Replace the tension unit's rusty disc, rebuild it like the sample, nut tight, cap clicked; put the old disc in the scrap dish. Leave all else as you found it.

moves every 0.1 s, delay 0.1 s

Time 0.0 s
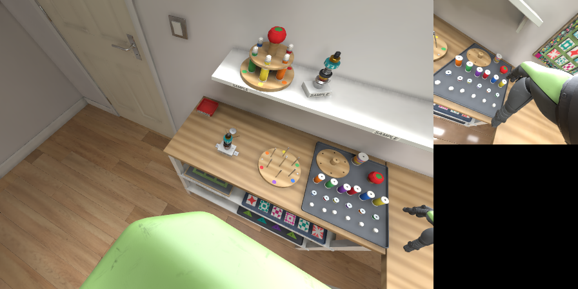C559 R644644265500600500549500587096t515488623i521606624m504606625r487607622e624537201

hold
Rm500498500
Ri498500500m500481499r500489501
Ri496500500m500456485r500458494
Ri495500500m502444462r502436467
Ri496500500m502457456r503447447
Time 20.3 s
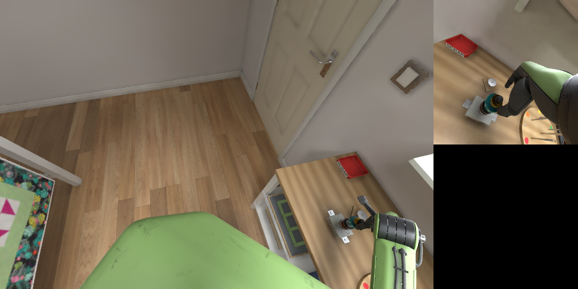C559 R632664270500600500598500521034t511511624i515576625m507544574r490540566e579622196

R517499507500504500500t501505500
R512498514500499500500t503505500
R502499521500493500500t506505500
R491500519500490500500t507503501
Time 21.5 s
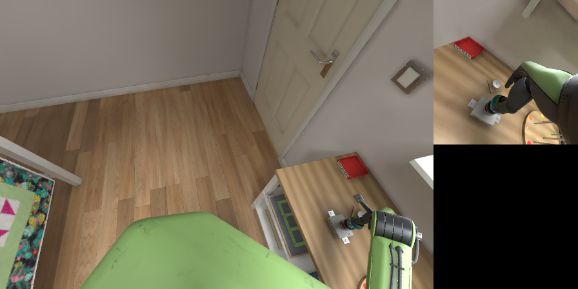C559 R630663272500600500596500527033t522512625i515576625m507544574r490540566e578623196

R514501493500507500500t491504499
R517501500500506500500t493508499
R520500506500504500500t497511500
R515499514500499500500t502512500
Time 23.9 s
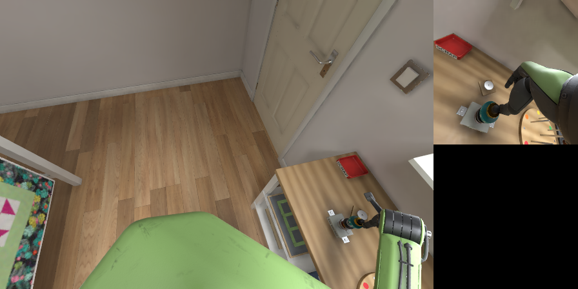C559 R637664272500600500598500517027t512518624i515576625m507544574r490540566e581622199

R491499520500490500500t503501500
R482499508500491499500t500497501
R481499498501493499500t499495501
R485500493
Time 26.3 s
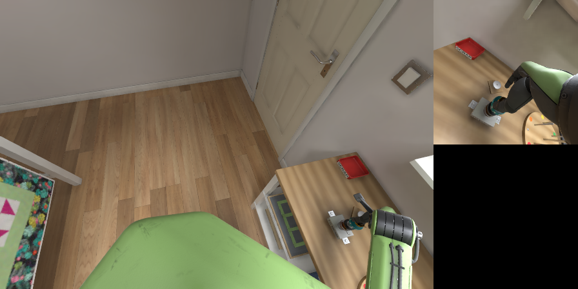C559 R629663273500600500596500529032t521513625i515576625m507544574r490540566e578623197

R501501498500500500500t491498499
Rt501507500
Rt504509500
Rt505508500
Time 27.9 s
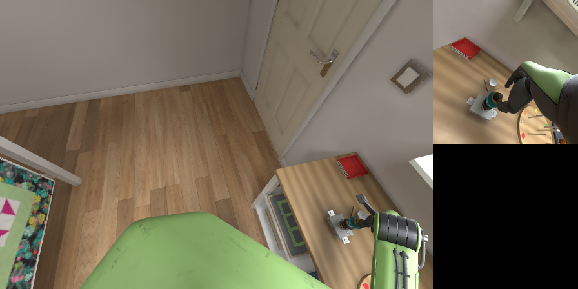C559 R627657270501600500597499524026t516519624i515576625m507544574r490540566e578622194

hold
hold
R499498500500501500500
R498497500
R498506502500497500500
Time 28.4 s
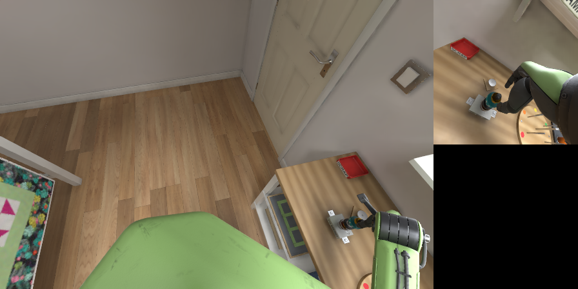C559 R626657270500600500597500523027t515518625i515576625m507544574r490540566e578622194

R499517504500494500500
R501519505500494500500
R504514505500496500500
R503507504
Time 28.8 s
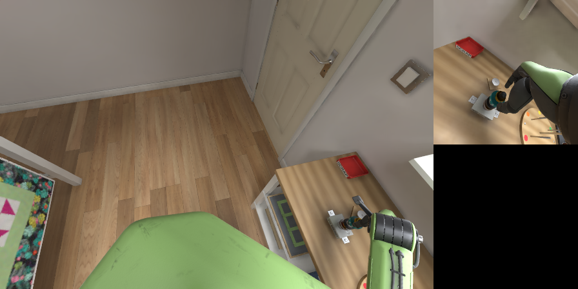C559 R626662271500600500596500529027t515518625i515576625m507544574r490540566e576623194

hold
hold
hold
hold
hold
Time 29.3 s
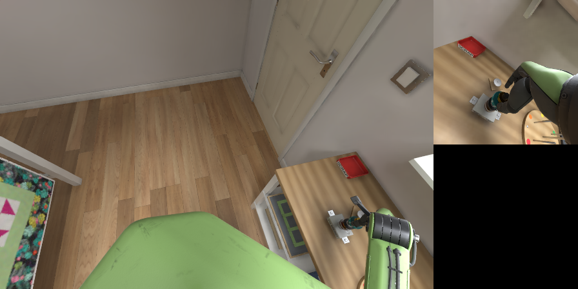C559 R627663272500600500595500531027t515518625i515576625m507544574r490540566e576623195

R500500499
hold
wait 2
R497498499500499500500
R493496498t500505500i500495500
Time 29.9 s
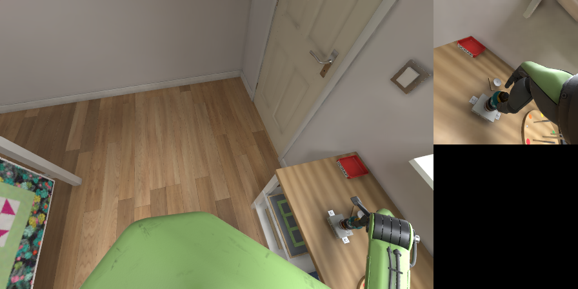C559 R627663272500600500595500531027t515518625i515576625m507544574r490540566e576623195

R495493498500500500500t500506500i500489500
R498491499500502500500t500506500
R500493500t500505500i500494500
R500496501500501500500t500505500i500497500m499500501
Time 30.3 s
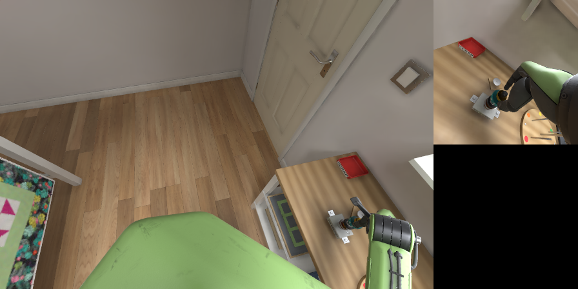C559 R625661271500600500595500530018t515523625i515568626m507544574r490540566e576623194

Rt500501499i501497499
R500499500t500503499i501495499m500500499r500500498
Rt500502500i500499500m500500501r500499500
Rt500503500i500498500m500500501r500500501
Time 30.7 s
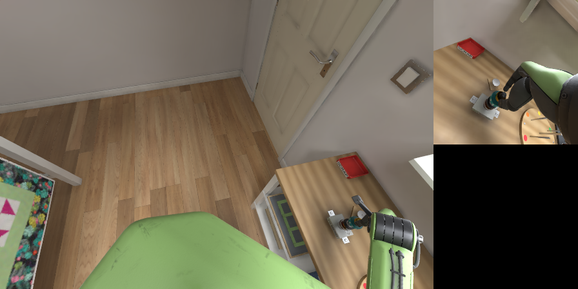C559 R625660271500600500596500529012t515526624i516564625m506543574r490540566e577623194

Rt500503500i500497500m500500501r500500501
Rt499504500i500496500
Rt500504500i500497500
Rt500504500i500497500
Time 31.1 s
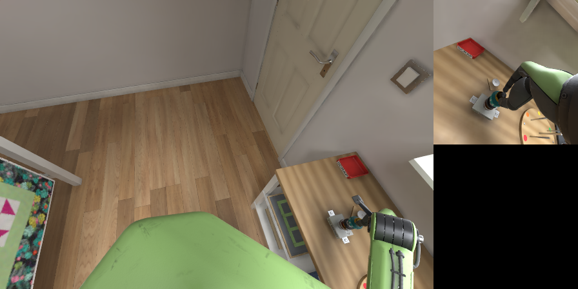C559 R625660271500600500596500529007t515530624i516561625m506543575r490540566e577623194

Rt500504500i500496500
Rt500502500i500498500
Rt500503499i500497499m500500499r500500499
Rm500500497r500500497
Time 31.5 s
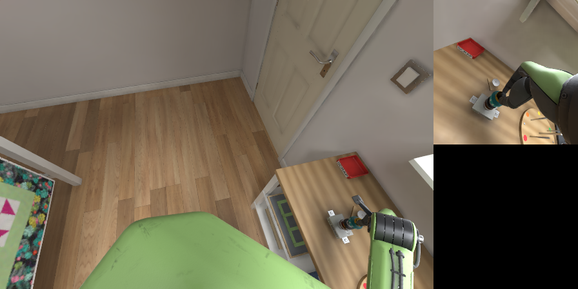C559 R625660271500600500596500529003t515533625i516559626m506543575r490540566e577623194

R500498500500501500500t500505499i501496499
R500496500m500500497r500500497
R500492500500502500500
R499488500500503500500
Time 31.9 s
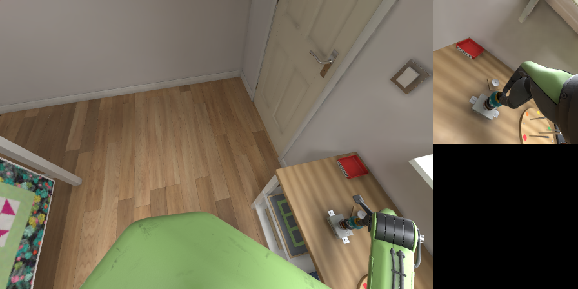C559 R625659271500600500596500528003t515533624i516559626m506544572r490540563e577623194

R500486500500504500500m500500498r500501499
R500487501
R498492507500498500500
R495499513499493500500
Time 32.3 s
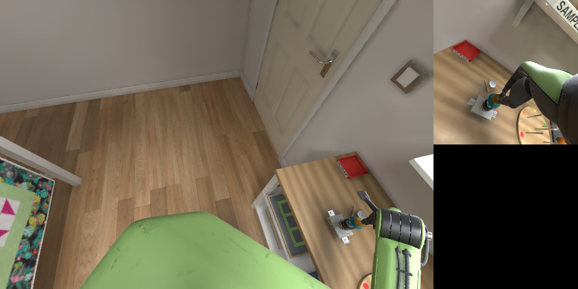C559 R625653271500600500597500524003t515534624i516559626m506544570r490541562e579622196

R493512519500488501500
R491526523500484500500
R490535524500482500500
R489539526500482500500
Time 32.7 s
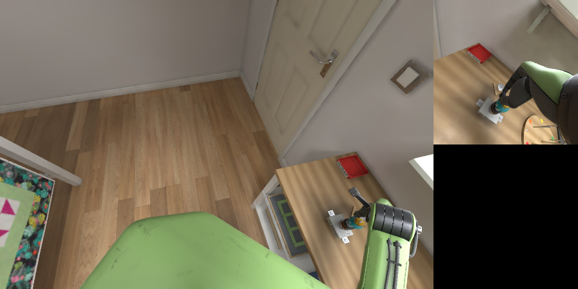C559 R622658279500600500592500540003t515534624i516559626m506544569r490541562e574625201

R487542528501483500500
R485544529501484500500
R484544527501486500500
R485541523501489500500
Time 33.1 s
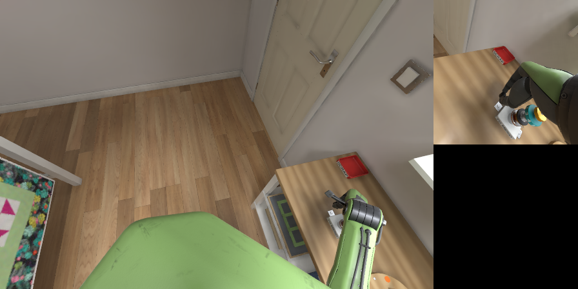C559 R617677291500600500578500562003t515534624i516559626m506544569r490541562e564630209

R490530515500493500500
R495520506500496500500
R499512502
R499507500
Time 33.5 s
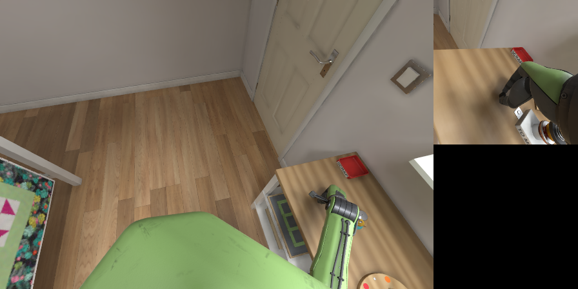C559 R612690297500600500570500571003t515534624i516559626m506544569r490541562e560631216

hold
R500501500
hold
Rt501504499
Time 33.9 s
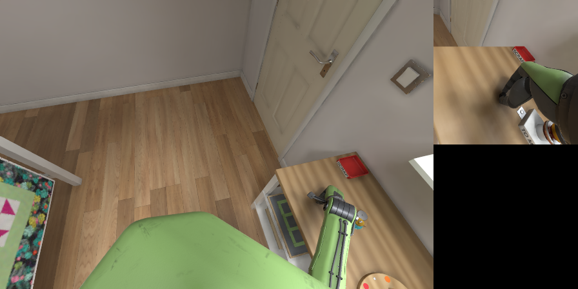C559 R612692298500600500570500571003t515534624i516559626m506544569r490541562e560631217

Rt501503499i500497499
Rt500501500i500499500
Rt500499500i500501500
Rt500498500i500502500
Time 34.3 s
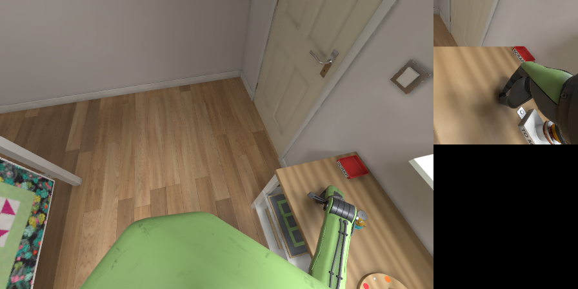C559 R612692298500600500570500571003t515533625i516559626m506544569r490541562e560631217

Rt500497500i500504500
Rt500495500i500505500
Rt500497500i499504500m500500501r500500501
Rm500500502r500499503
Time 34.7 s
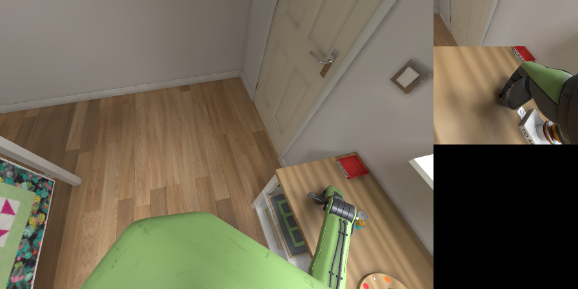C559 R612692298500600500570500571009t515529625i516563626m506544569r490541562e560631217

R499498500t500498500i499503500
R499489499t500490500i500511500m500500502r500499503
R499479497500501500500t500489500i500511500m500500502
R498466491500503500500m500500502
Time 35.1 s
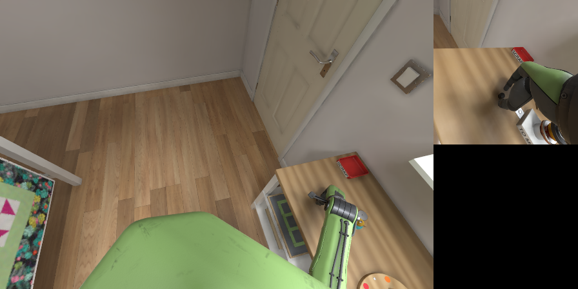C559 R612689297500600500570500571018t515524625i515570626m507544572r490540565e560631216

R497457484500505500500m500500502r500500501
R499455477500508500500
R503459472500511500500
R510467469500514500500
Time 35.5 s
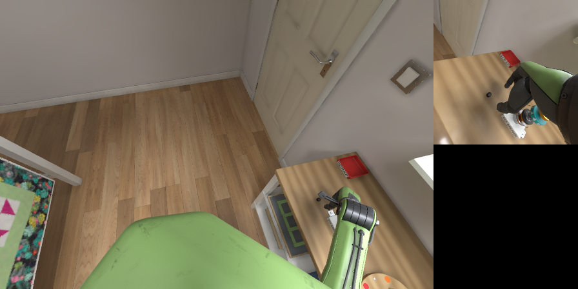C559 R612671289500600500577499564027t515518625i515576626m507544574r490540566e562631208

R517476470500517501500
R523487472499518501500
R526496476499517500500
R525502482500514500500
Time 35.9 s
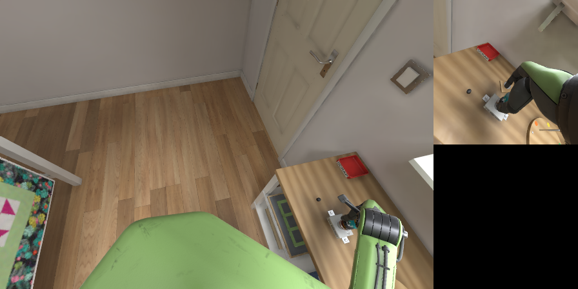C559 R620662277500600500591500542027t515518625i515576626m507544574r490540566e570626198

R520504488500510500500
R512502494500505500500
hold
hold
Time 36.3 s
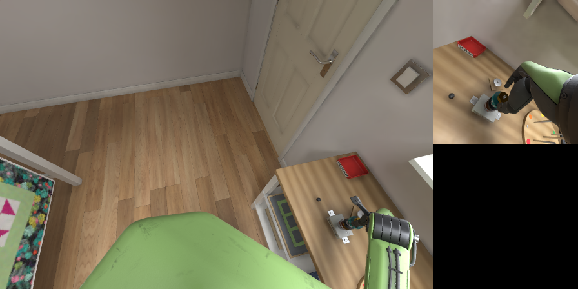C559 R627663272500600500595500530027t515518625i515576626m507544574r490540566e576623195

R500500499500500500500
hold
R501500500
R504500501499501500500
R507500501500502500500
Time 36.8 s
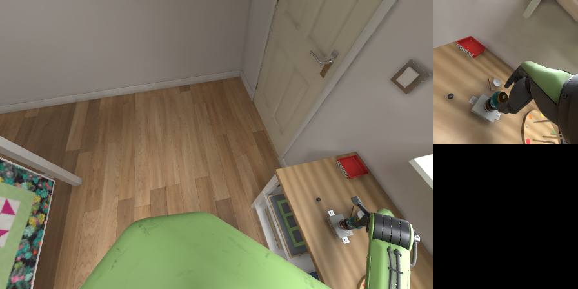C559 R627663272500600500595500530027t515518625i515576626m507544574r490540566e576623195

R508500496500505500500
R510500491500507500500
R514500493500507500500t499506500
R516500497500506500500t499508499
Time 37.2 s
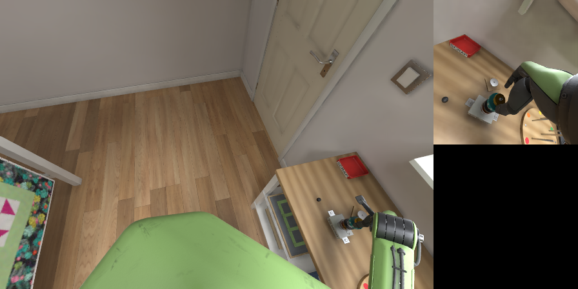C559 R631663270500600500597500524033t516511625i515576626m507544574r490540566e579622195

R515500505t501510499
R512500512500500500500t503511499
R505499517500496500500t506510500
R497498518501493500500t509507500
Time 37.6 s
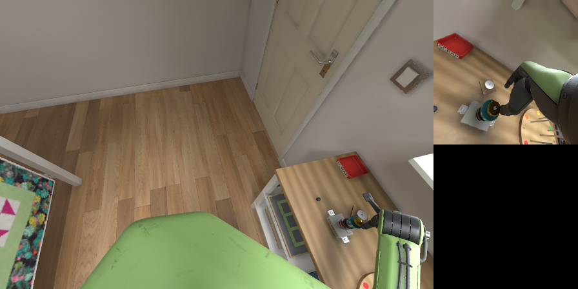C559 R636664272500600499598500519028t508517624i515576626m507544574r490540566e581622200

R490499514501493500500t510500501
R486500507500493500500t509495501
R485500499500495500500t506492501
R487500493t502491501
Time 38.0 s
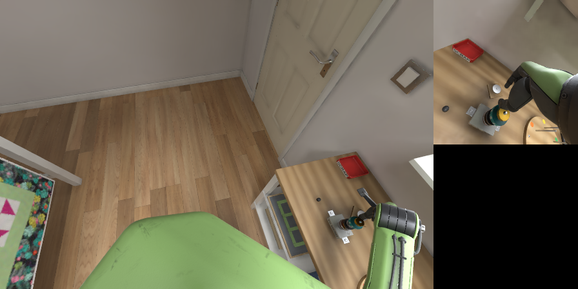C559 R632663277500600500596500530019t518526623i515576626m507544574r490540566e578624202

R492500488500501500500t498492501
R498500486500503500500t495493501
R504501486500506500500t494497500
R509501488500508500500t493501500
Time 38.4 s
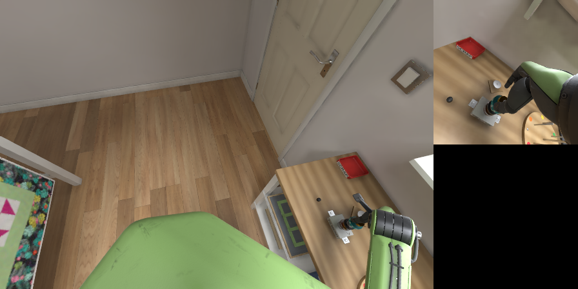C559 R629663273500600500596500529031t521514625i515576626m507544574r490540566e577623197

R513501493500507500500t494505500
R515500499500506500500t497507500
R514499506t500508500
R511499511500500500500t503508500
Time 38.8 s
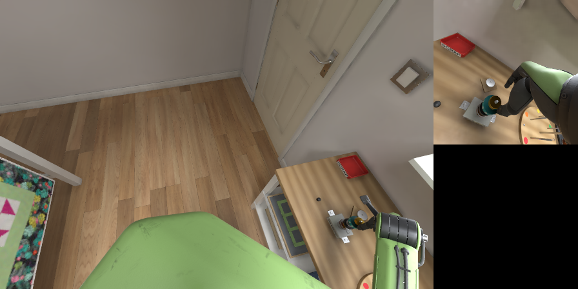C559 R633664270500600500598500519033t511512625i515576626m507544574r490540566e580622197

R504499516500496500500t506506500
R497499518500493500500t507502500
R490499513500492500500t508497500
R486499507501493500500t505495500
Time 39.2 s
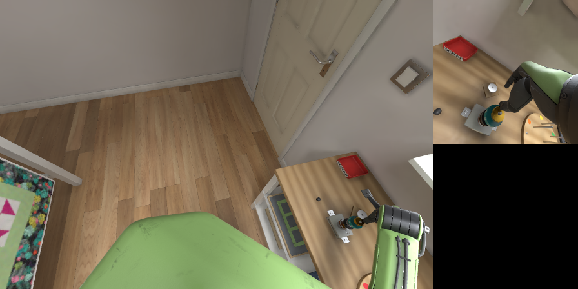C559 R635664275500600500597500524021t513524624i515576626m507544574r490540566e580623202

R485499499501495500500t502493501
R487499493t499492501
R492501488500501500500t496492501
R497501486499503500500t493494500
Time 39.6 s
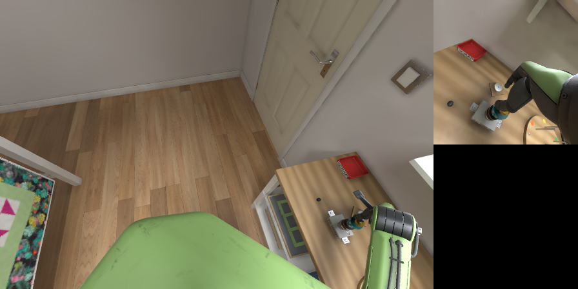C559 R630663276500600500595500531025t522520624i515576626m507544574r490540566e577624200

R499500491t493499500
R500501498500501500500t495502500
Rt497503500
R500500501t498504500
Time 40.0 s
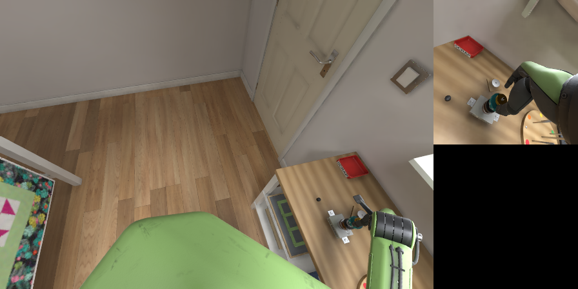C559 R629663272500600500596500528032t514512625i515576626m507544574r490540566e577623196

R499499500t499505500
R493499498500498500500t500506499
R488499497501496500500t502501500i500496500
R491499498503501501500t502506499i500492499r500500499
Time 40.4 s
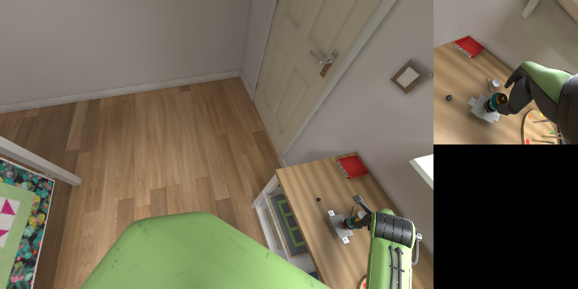C559 R627663272500600500596500529029t513516625i515576626m507544574r490540566e577623195

R496500498506507502500t502513498i501485497m500500497r500500497
R499500499507510502500t501505500i500499500m500500501r500501500
R500500499508510502500t501505499i501495499m499500500
R500500498509509501500t500496501i499506501m500500502r500500502
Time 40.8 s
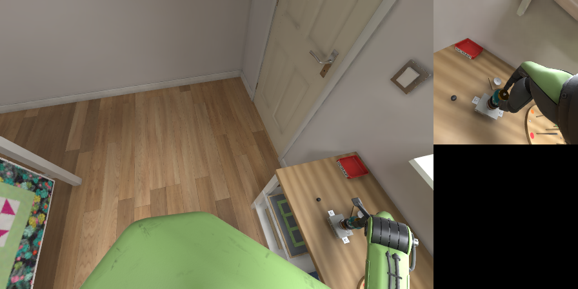C559 R625663271498600508598500522015t515525623i516567624m507544572r490540564e576623192

R500500498508508501500m500500501
R500500499505505501500i499505501
hold
hold
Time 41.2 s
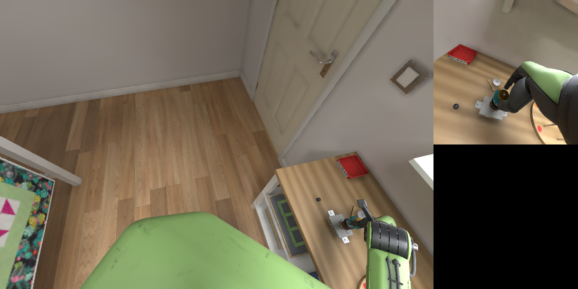C559 R625663271498598519599500511021t515522624i515572625m506543574r490540566e575622189

R500500500500500500500t500504500i500495500
Rt500505500i500494500
Ri500494500
Rt500504500i500494500
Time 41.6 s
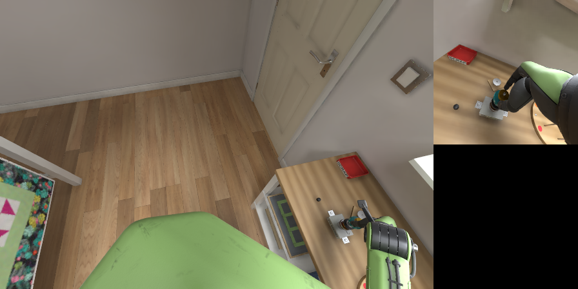C559 R625663271498598519599500511017t515524624i515569626m506543574r490540566e575622189

Rt500504500i500494500
Rt500502500i500495499
Rt501511497i502488496m500500498r500500498
Rt502520494i503480493m500500497r500500497
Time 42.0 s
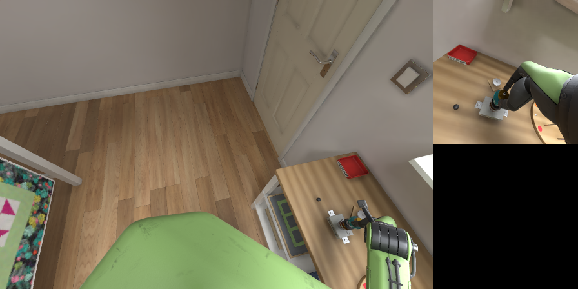C559 R625663271498598519599500511013t515526625i515565626m506543574r490540566e575622189

R500500501499499500500t502523493i504478492
R499499501496496499500t503523493i504478492m500500497r500500497
R499498502493493499500i504478492m500500497r500500497
R500498502491491499500t503516496i502484495m500500497
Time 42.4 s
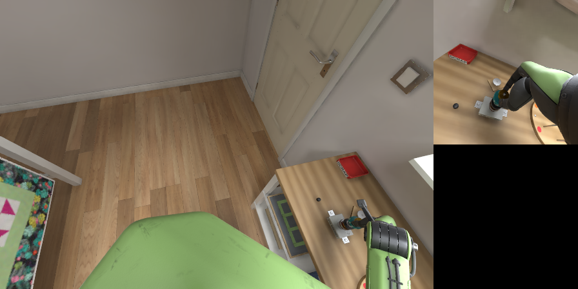C559 R625663271498599516599500513011t514528624i516564625m507544571r490540563e575622190

R500498502492491499500t502510497i500490497m500500497r500500497
R499497501495495499500m500500497
R500495500m500500497r500501497
R500490500500502500500m500500497r500501497
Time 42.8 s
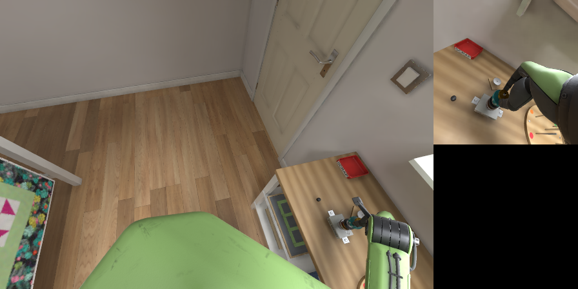C559 R625662271499600505597500524011t514528624i515564625m507544568r490540559e576623193

R500486500500504500500
R500481500500505500500t502510498m500500497r500501498
R500479499500506500500t502512498i502488497m500501498
R505486494500509500500t502514497i502486496r500502499
